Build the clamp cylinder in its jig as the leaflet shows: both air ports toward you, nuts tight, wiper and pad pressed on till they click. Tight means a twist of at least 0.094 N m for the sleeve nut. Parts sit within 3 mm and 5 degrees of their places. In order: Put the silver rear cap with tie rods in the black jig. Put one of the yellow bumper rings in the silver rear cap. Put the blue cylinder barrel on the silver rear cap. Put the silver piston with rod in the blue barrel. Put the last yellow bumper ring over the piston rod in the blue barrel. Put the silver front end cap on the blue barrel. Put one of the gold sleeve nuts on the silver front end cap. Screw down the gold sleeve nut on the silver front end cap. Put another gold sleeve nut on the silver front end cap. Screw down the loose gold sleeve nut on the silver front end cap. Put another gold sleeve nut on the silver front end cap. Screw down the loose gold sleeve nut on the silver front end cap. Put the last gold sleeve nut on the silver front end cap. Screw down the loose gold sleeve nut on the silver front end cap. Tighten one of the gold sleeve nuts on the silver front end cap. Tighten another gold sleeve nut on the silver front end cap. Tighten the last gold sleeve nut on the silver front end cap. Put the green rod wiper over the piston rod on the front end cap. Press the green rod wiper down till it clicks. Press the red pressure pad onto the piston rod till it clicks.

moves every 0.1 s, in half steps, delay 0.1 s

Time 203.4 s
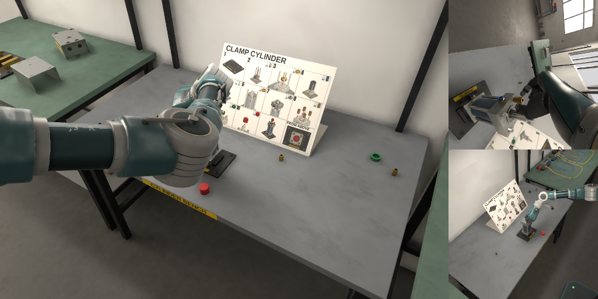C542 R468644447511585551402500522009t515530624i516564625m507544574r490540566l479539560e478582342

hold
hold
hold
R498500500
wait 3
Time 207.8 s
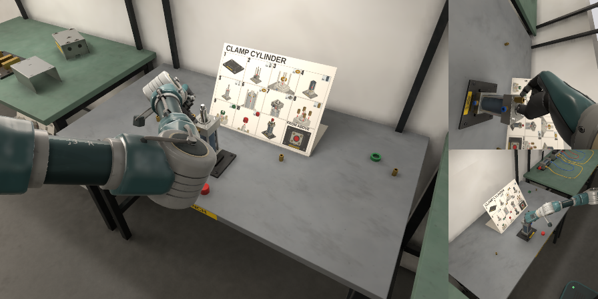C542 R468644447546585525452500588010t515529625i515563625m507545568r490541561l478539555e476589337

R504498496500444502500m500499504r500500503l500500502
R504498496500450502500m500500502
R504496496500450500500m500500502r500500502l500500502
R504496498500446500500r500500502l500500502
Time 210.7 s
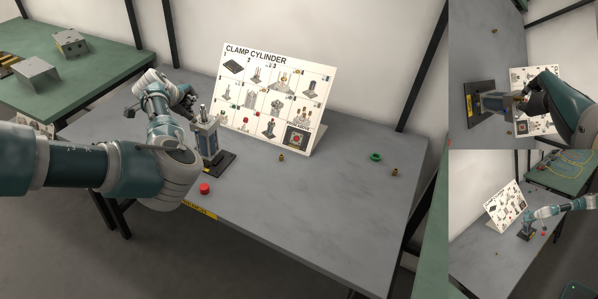C542 R469644447551586503495499600001t514535625i516558626m506544566r490541558l479541553e467596342

R502496508500610498500m500501498r499501498l500501498e408480611
R502496506500604498500e402466610
R502496504500586500500
R498496500498550500500
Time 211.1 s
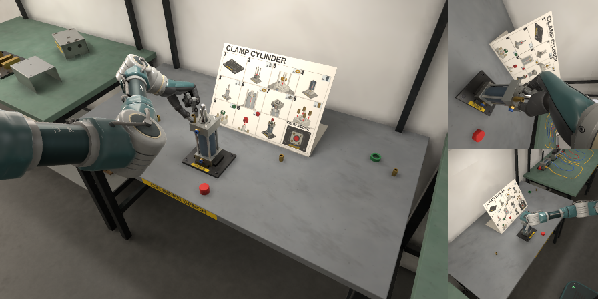C542 R469644448539586468564500577001t514534625i516557625m507544564r490542556l478542551e449594362

hold
hold
hold
R494498498500486500500t503512496i501492497m500500499r500501500
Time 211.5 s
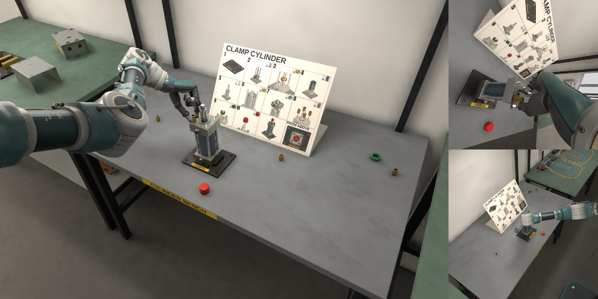C542 R469645448531586460579500562001t514535625i516557625m507545564r490542556l478542551e443591369

R494498498500470500500t501505499i500496499
R494498496500446500500t500499500i500500499m500500501r500499500
R494498494500426500500i500501500m500500501r500499500
R494500490498408500500t499499500i500502500e587516409
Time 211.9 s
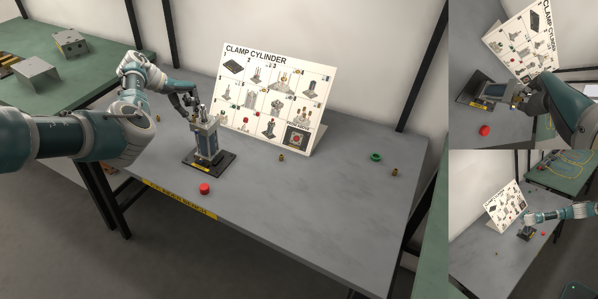C542 R468644448539586467565500576003t515533625i516558625m507545563r490542556l478542551e448594363

R494502488498396500500t499499499i500502500e596500404
R496502488500392500500t500496499i500504500l500500501e594482408
R498502488500392502500t500496499i499505500m500499505r500499504l500499501e585466417
R498500490500404502500t500498499i499503500m500500504r500499503l500498503e573452441
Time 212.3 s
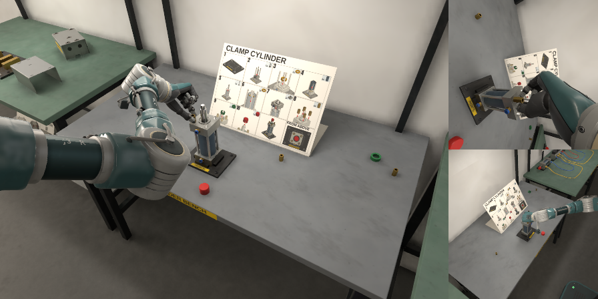C542 R468644448552585499503500600007t514531625i516561625m507545564r490541556l478542551e466595345

R498500492500416502500m500500503r500499507l501498506
R500500494500424502500t501501500m500500502l501499503
R504498494500436502500t500501500m500500502r500500503l500500502
R504498494500446502500m500500502r500500502l500500502
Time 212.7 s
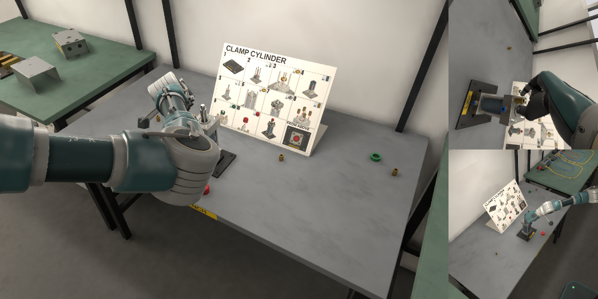C542 R468644447544585529444500583011t515529624i515564625m507544568r490540563l478540556e479585336

R504500496500450502500t500501500m500500502r500500502
R504498498500450500500m500500502r500500502
R504496498500444500500m499500502l500500501
R500496498500438500500m499500502e472538520
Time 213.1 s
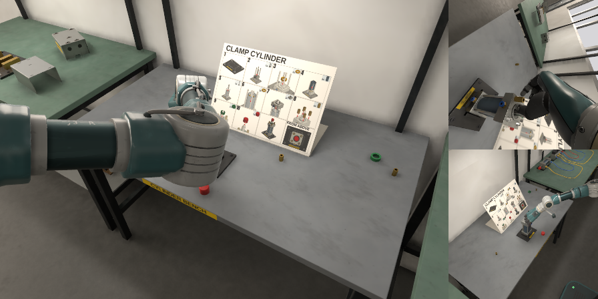C542 R468644447529585544416500554009t515530624i515564625m507544571r490540565l478540558e482578338

R498498498500438502500m500500502
R496500498500458502500m500500502l501500501
Rm500500502
Rl501499501
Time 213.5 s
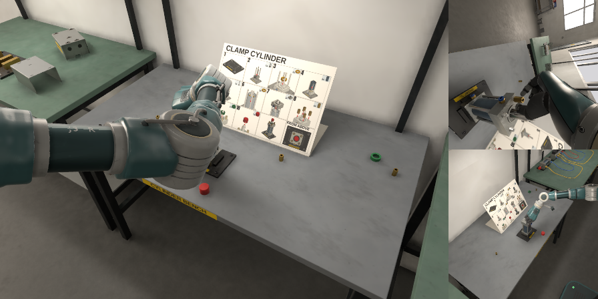C542 R468644447511585551403499522009t515530624i515564625m506544573r490540566l479540559e477583342

hold
hold
hold
R498498498t500502500i500497500
R498498498500502500500t500504500i500495500
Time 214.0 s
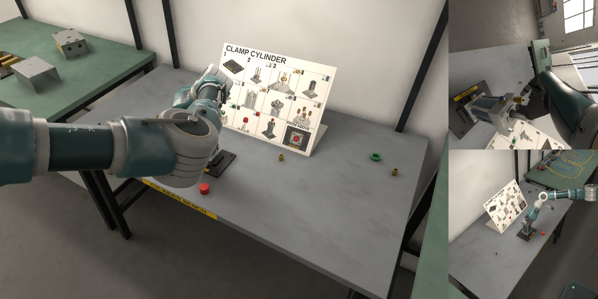C542 R468644447511585551403500522009t515530624i515564625m506544574r490540566l479539560e477583342

R498498498500504500500t500504500
Rt500504500i501495500
R496498498500506498500t500504500i501495500
R496500500500512498500t500501500i500499500
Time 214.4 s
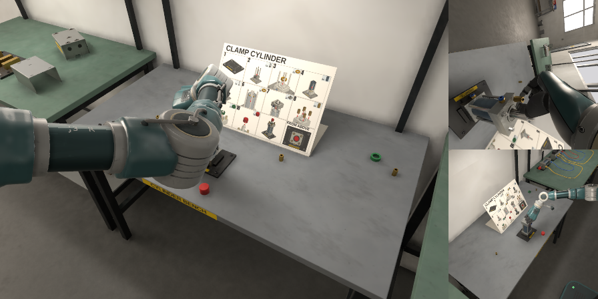C542 R469644447512585551403499524003t515533624i516560626m506544574r490540566l479539560e478583341

R494500500500530498500t500504498i500495498m500500499l500500499
R494500500500548500500t501509497i501491496m500500497r500500497l500500498
R494500500500558500500t502511496i502489496l501500497
R494498500502558500500m500500497r500500497
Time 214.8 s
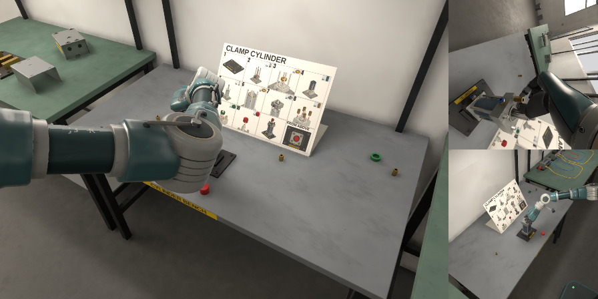C542 R468644447525585546412500547001t514534624i516558625m506544573r490540564l479539558e481581337

R492498500502554500500t502510497m500500497r500500497l501500497
R492498502500552500500i502489496m500500497r500500497
R492498502500552500500m500500497r500500497l500500498
R490498504500562500500m500500497r500501497l500500498
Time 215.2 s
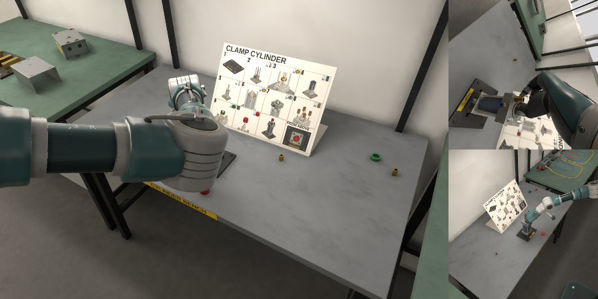C542 R468644447539586534435500576001t515535624i516558625m506544569r490539561l479539555e481581336

R492498506500576498500
R494498508500590498500m500500497r500501498l500501498
R496496508500600498500
R498496508500608498500t503511497i501490497m500500497r499501499
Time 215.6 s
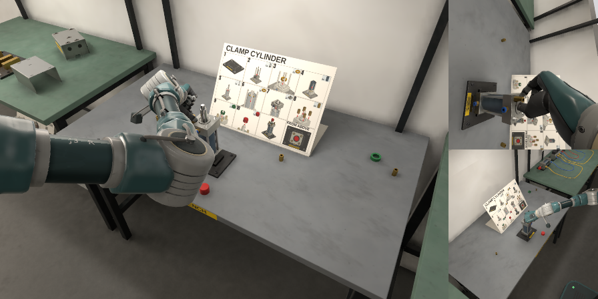C542 R469644447550586509482500598001t514534624i516558625m506544566r490540558l479540552e469593342

R498496508500614498500
R500496508500614498500m500501498r500501499l500501499
R502496508498606498500
R502496504498588498500
